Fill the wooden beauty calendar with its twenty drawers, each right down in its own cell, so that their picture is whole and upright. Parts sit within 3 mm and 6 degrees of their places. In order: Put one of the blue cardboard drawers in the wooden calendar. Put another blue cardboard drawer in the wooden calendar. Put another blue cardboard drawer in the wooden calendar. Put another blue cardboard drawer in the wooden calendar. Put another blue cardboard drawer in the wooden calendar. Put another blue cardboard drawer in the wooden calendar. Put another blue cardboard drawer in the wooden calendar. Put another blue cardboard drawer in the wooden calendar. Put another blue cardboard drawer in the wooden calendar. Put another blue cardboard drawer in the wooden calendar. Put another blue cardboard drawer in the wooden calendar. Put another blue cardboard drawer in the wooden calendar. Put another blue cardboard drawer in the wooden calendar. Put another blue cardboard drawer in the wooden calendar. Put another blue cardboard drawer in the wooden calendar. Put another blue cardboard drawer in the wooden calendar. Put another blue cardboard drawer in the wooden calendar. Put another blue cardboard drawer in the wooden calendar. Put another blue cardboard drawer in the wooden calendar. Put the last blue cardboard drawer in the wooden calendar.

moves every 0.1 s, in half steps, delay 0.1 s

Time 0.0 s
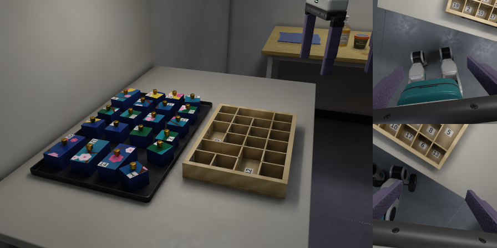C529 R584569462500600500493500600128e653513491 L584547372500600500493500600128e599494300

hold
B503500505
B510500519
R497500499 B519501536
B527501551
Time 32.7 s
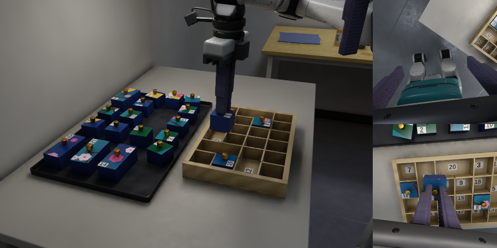C529 R526585428499600500549500587013e577528484 L561529343500600500461500592128e598476279

R523542513499494498500
R506536503
R500520500
hold
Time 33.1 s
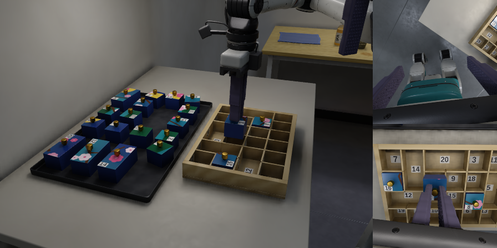C529 R530593430500600500546500589013e582526485 L561529342500600500461500592128e599476279

R500500500
R500500500
hold
R500504500
R498510501
R498512501500498500500
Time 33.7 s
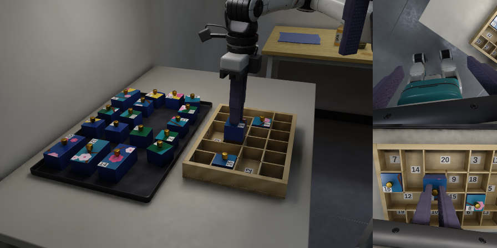C529 R530594430500600500546500589013e582526485 L561529342500600500461500592128e599476279

R500512500
R500510500
R500510500
R501510502
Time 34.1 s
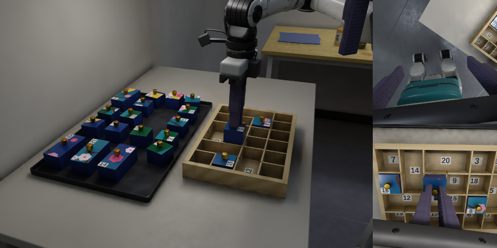C529 R530596430500600500545500589013e582526485 L561529342500600500461500592128e599476279

R500512500
R500512500
R500510500
R500510500
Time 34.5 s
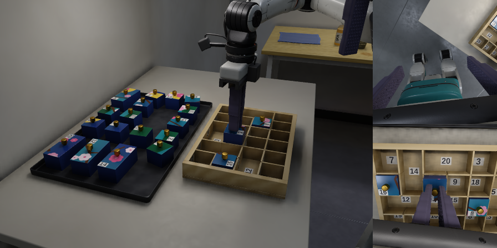C529 R530599430500600500545500589013e582526485 L561530342500600500461500592128e599476279

R500512500
R500512500
R500510500
R500510500
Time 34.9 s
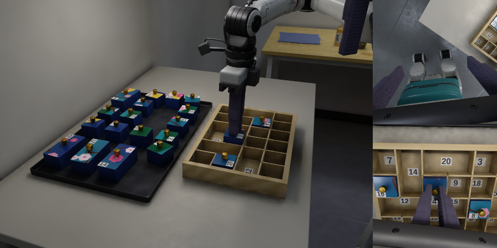C529 R530601430500600500545500589013e581526485 L561530342500600500461500592128e599476279

R500512500
R500512500
R500510500
R500506500
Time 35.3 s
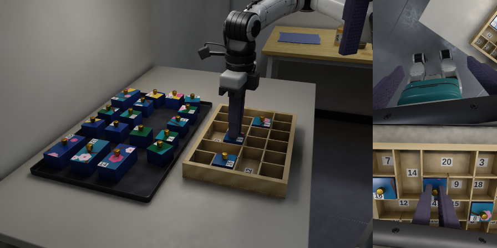C529 R530604430500600500545500589013e581526485 L561529342500600500461500592128e599476279

hold
hold
R500500500
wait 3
R500500500500500500519
hold
hold
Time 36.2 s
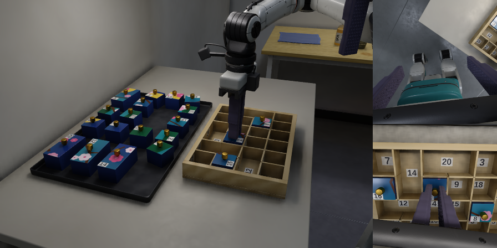C529 R530604430500600500545500589013e581526485 L561529342500600500461500592128e599476279

hold
hold
hold
R500496500
R500482500
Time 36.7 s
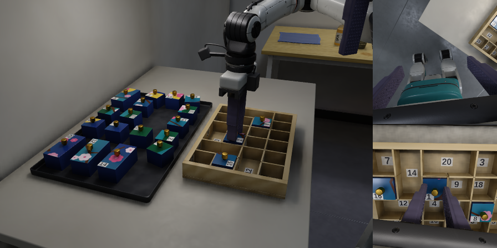C529 R530604430500600500545500589032e581526485 L561529342500600500461500592128e599476279

R495464498
R484448495500496500500
R463446490501492502512
R431462485502486504500
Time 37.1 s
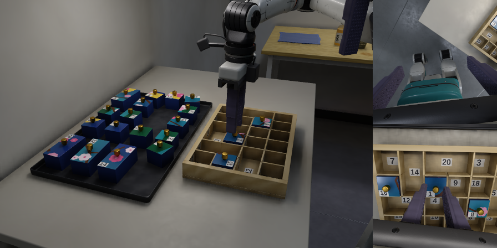C529 R527595430499600500543500590032e578527484 L561529342500600500461500592128e599476279

R408480481502480504500
R397492478502478504500
R396498474503478505500
R396500474503478505500
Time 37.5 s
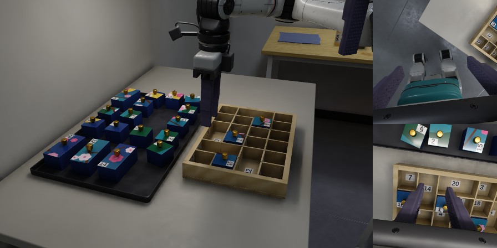C529 R508591425497600501530500595044e560536476 L561530342500600500461500592128e599476279

R396502474502478508500
R395502472502478508500e437520445
R395500472502478508500e438512440
R394500471502478508500e439510433
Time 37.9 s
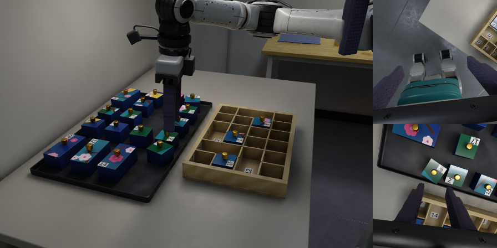C529 R485591419494600501514500599044e545541463 L561529342500600500461500592128e599476279

R396504471500478509500e446506433
R402512473499480507500e454500434
R420520477501484506500e461500439
R450528486501490506500
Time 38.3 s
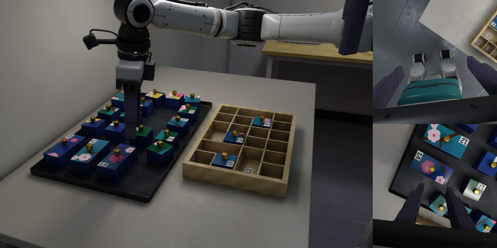C529 R464593413491600499498501600044e534541448 L561530342500600500461500592128e599476279

R475528495
R491518500
hold
hold
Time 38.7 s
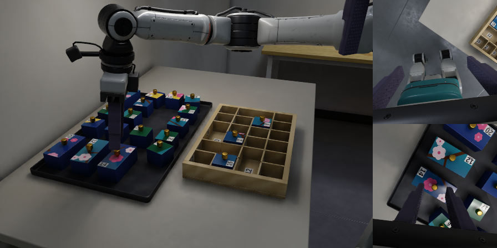C529 R459597412488599499495500600044e533543446 L561529343500600500461500592128e599476279

hold
R499518503501498502488
R499534503
R501538502
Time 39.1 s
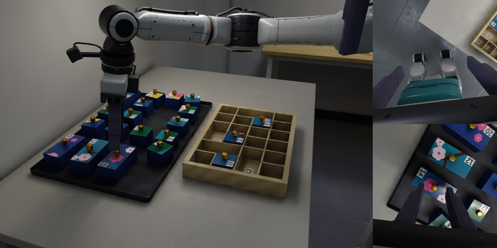C529 R459600412488599500494499600044e534544447 L561529342500600500461500592128e599476279

R500532500
R500520500
hold
hold
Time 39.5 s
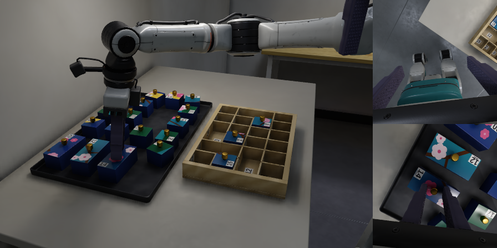C529 R459605412487599500494500600032e534546447 L561530342500600500461500592128e599476279

R500500500500500500468
hold
hold
hold
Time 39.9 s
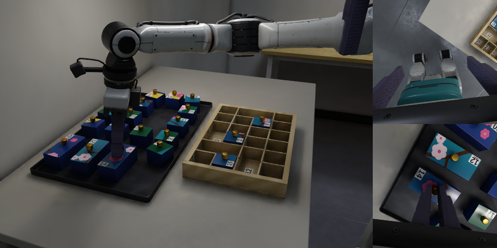C529 R459605412487599500494499600013e534546447 L561529342500600500461500592128e599476279

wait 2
R499482498500502500500
R500460496499502498500
R503430496499498498500
R511412499500492500500
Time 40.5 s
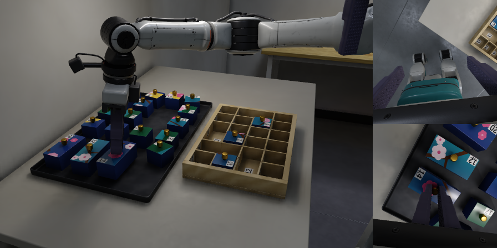C529 R459599412488599500495500600013e533543446 L561530342500600500461500592128e599476279

R530418502500474500500
R552440504500456500500
R569466506500444500500
R579486508499436498500
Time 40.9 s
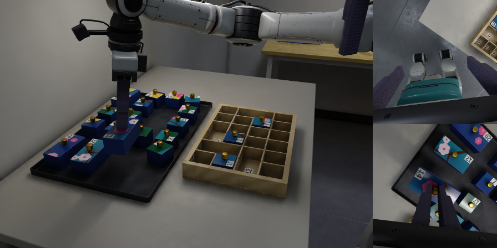C529 R467584412487599497471499596013e538539454 L561530342500600500461500592128e599476279

R583498508499434498500
R586500508499434498500e548492556
R589502509499434498500e552486554
R592502510499434498500e554484550
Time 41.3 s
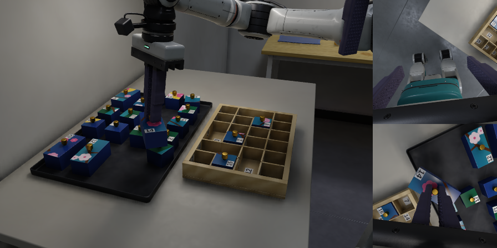C529 R485583414490599491429499571013e549538467 L561529342500600500461500592128e598476279

R592502512501432497500
R592502515499432498500
R591502517499434498500
R586504517499438498500
